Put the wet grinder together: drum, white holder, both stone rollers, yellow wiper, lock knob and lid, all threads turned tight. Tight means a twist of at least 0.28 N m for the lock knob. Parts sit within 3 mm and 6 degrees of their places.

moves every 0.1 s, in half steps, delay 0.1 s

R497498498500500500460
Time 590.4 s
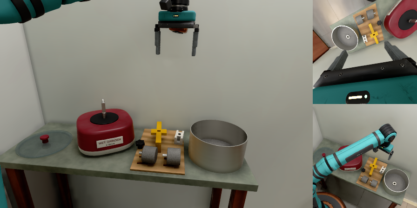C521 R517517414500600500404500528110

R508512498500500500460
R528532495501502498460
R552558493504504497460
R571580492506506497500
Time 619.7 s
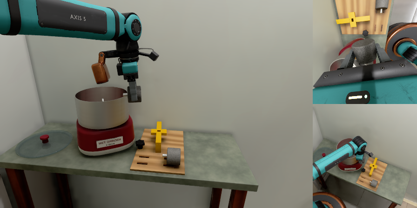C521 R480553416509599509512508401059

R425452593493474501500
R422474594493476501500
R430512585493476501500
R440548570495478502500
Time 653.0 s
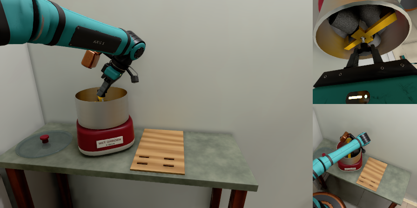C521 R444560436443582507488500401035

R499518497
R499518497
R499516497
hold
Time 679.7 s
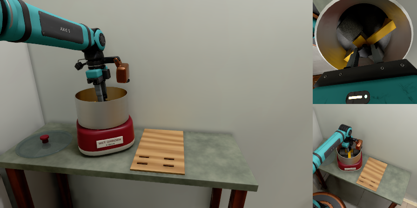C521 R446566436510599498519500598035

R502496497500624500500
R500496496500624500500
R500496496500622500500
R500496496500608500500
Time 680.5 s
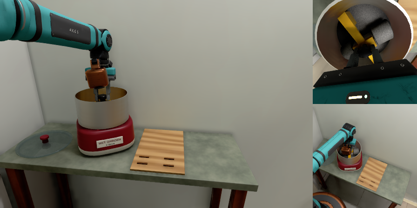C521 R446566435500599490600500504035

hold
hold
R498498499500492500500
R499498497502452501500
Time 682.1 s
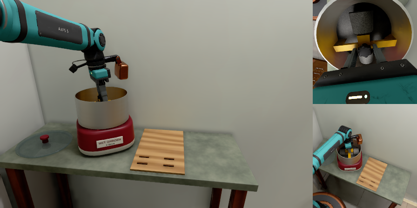C521 R446566436508599506442500581046

R498498499500378500500
R498498499502378501500
R498498499502378501500
R498498499502378501500
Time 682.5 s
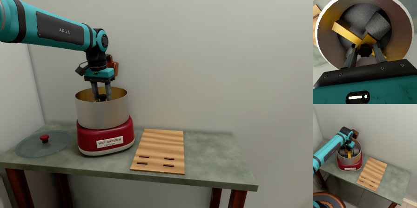C521 R446566436502599510402500518046

R497498498500376500500
R497498498500374500500
R497498496500372500500
R499496497500372500500
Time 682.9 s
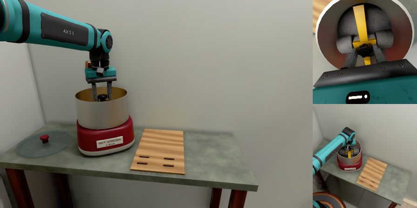C521 R446566436495599509417500445046

R498498495500372500500
R499498497500370500500
R497498496499368502500
R499498497499366502500
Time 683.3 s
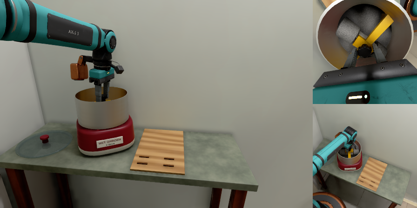C521 R445566436490599502482501402046

R500498496500370500500
R500498496500406500500
R499498497500450500482
hold
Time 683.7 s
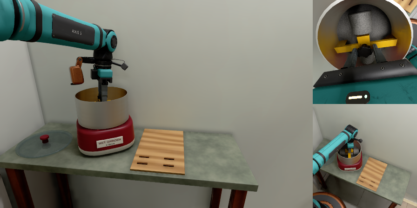C521 R445566435491599495550501413045

R501498498498496499500
hold
hold
R501498498498500499490
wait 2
R501498498500546500500
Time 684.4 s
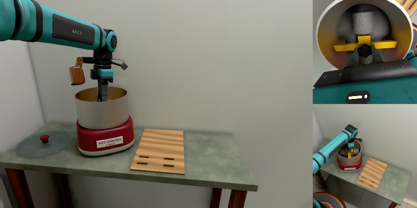C521 R445566436491599495553500415035

R500498500498592499500
R500498500498626499500
R500498500500632500500
R500498500500632500500
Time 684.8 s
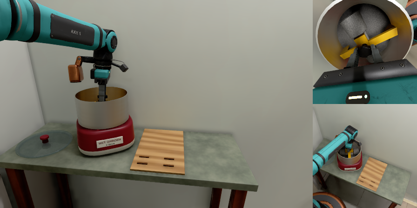C521 R445566436489599500502500400035

R502498501500630500500
R502498501500630500500
R503498499500628500500
R503498499500628500500
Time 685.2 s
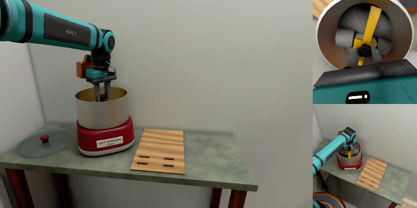C521 R445566436493599508429500429035

R503498499500626500500
R503496499499626502500
R503496499499624502500
R504496497500622500500
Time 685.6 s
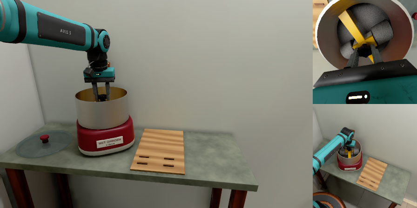C521 R446566436500599511400500500035

R504496497500622500500
R504496497500622500500
R504496497502624501500
R502496497502620501500
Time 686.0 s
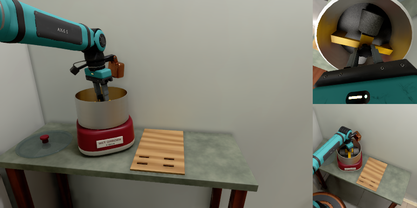C521 R446566436508599507427501569035

R502496497502604501500
R502496497502586501500
R502496497502574501500
R502496497502570501500
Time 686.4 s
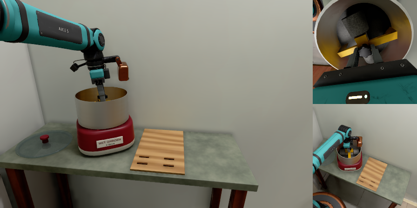C521 R446566436510599501481501598035

R502496497502570501500
R502496497502570501500
R502496497502570501500
R502496497502570501500
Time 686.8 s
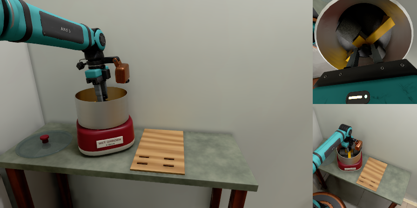C521 R446566436510599497524501597035

R502496497501572498500
R502496497501568498500
R501498498500486500500
hold
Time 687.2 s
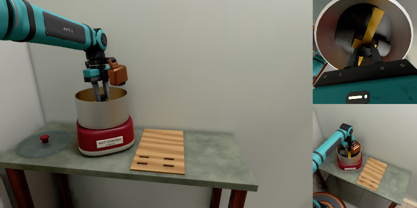C521 R446566435508599494559500581035

hold
hold
hold
R501498498500504500500
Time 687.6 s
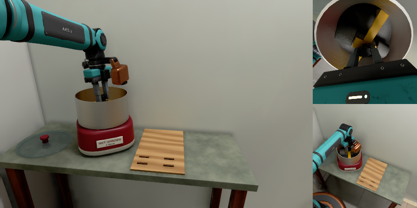C521 R446566436509599495544500590035

R499498497500512500500
R499498497500514500500
hold
hold
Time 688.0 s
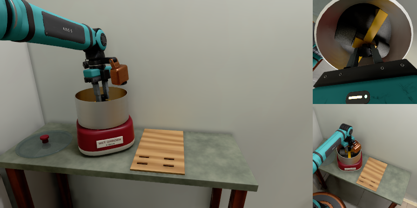C521 R446566436509599495548500588035

hold
R499498497500500500500
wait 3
R499498497500500500513
hold
R499496497500504500500
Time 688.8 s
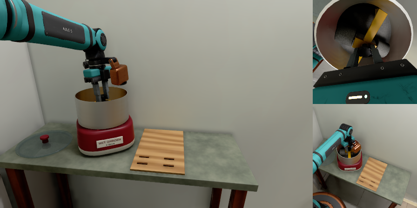C521 R446566436509599495549500587041

hold
hold
hold
R501496498
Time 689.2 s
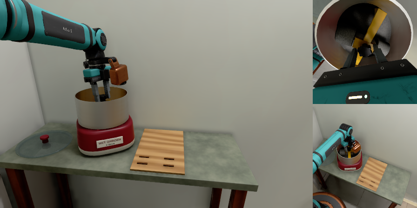C521 R446566435509599495550500587048

R501478498
R498456499
R481444496
R461448492499500502503
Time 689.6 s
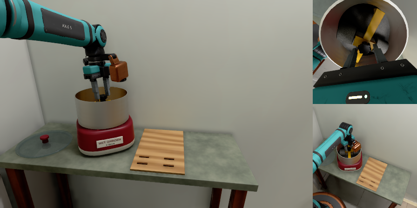C521 R446561436509599495550500587048

R429462488501498503500
R401476484
R382486482503496504500
R373490482503496504500
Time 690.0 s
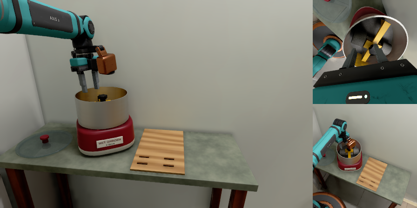C521 R433555434508600495549500587051

R373492482502496505500
R373494482502496505500
R376506481503496506500
R377520482503496506500
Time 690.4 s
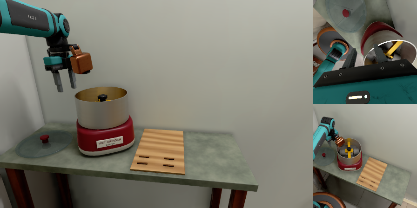C521 R410554431506600496547500588051

R386544482502496505500
R397566484502496505500
R416588487502496505500
R435604489503496506500
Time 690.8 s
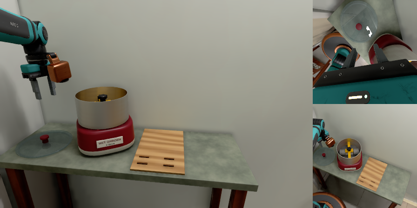C521 R391563428504600498545500589051

R456614493503496506500
R471620495502496505500
R486614497503496504500
R495602497
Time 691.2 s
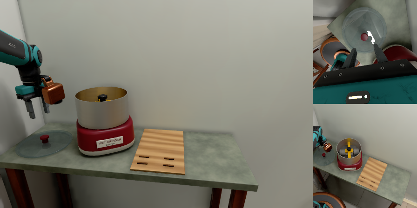C521 R383583427501600499543500590051

R499578497
R499556497
R499532497
R501514498
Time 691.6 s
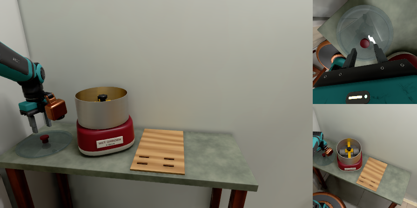C521 R382597427500600500542500591051

R501502498
hold
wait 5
R501524498499502502500
R501548498499504502500
